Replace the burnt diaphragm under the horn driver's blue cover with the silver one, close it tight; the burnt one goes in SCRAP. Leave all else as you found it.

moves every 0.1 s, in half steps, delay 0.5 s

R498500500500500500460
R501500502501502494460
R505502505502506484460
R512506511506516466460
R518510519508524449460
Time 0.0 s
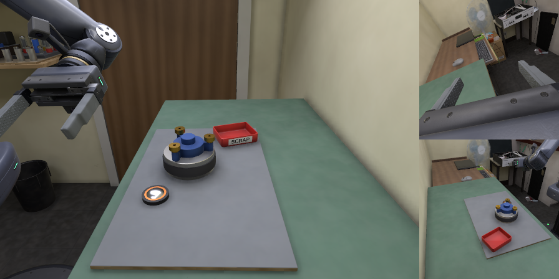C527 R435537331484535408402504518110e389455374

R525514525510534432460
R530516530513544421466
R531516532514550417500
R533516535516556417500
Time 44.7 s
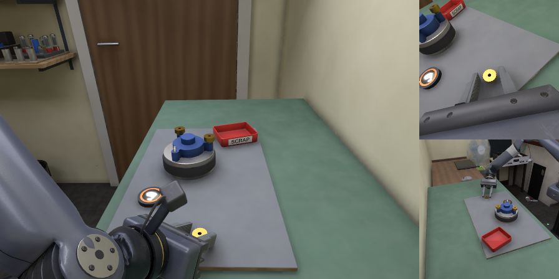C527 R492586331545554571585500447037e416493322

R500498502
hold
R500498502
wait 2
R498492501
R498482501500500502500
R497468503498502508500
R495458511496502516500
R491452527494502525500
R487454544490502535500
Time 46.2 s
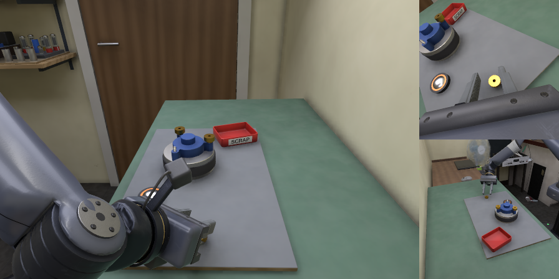C527 R491578333540560569584506446037e415488324

R478482593475508535500
R480484592470510532500
R480482590467512525500
R483482588468514521500
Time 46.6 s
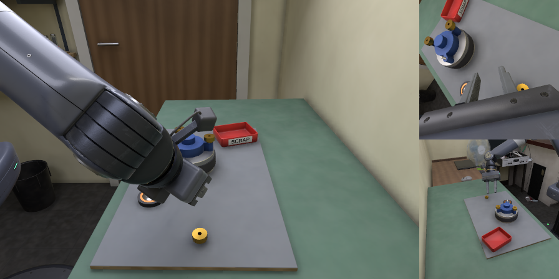C527 R487571350518578559576527441037e412476341

R483482588468514515500
R483482586467514509500
R485484581468516503500
R487488571469516499500
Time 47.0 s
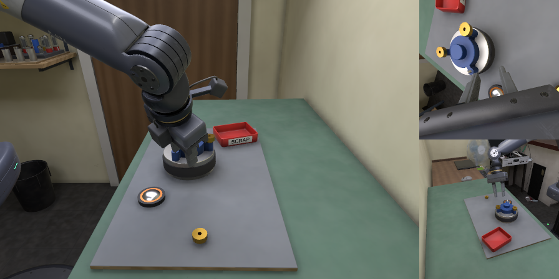C527 R483567370502592539565529429037e410469357

R491496555476514498500
R493500537482512498500
R495500519490508498500
hold
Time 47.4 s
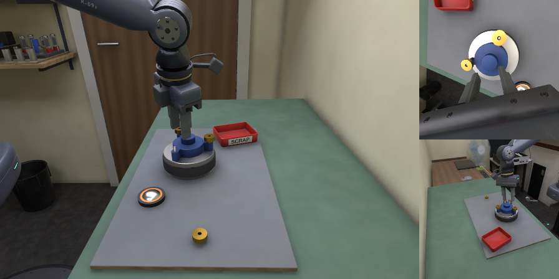C527 R480564389498599515554514417037e407466372

hold
hold
hold
hold
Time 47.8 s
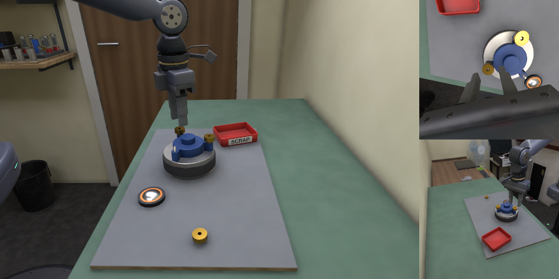C527 R478563398500600500547500412037e406466379

R499500498
hold
R499500498
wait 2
R499506498
R499514498
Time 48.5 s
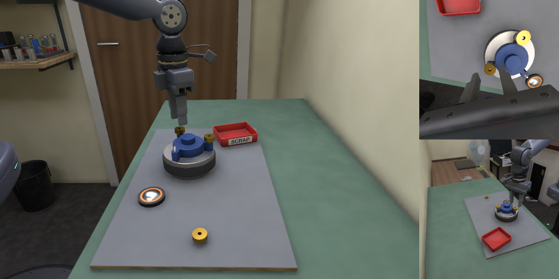C527 R478564398500600500547500412037e405466380

R499522498
R499526498
R499522498
R499514498
hold
R498502500
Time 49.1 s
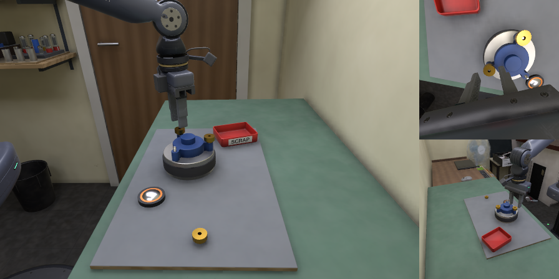C527 R478565398500600500547500412037e406467380

R498500500500502500474
hold
hold
hold
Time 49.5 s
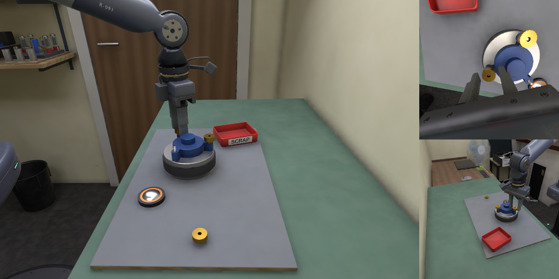C527 R478570398500600500547500412037e408468380

hold
hold
hold
hold
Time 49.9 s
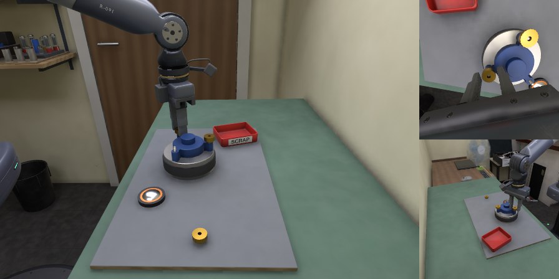C527 R478571398500600500546500411029e408468380

R499498498500468500500
R499498498500434500500
R499498498498414500500
R499496498499402498500
R499496498499396498500
R499496498499394498500
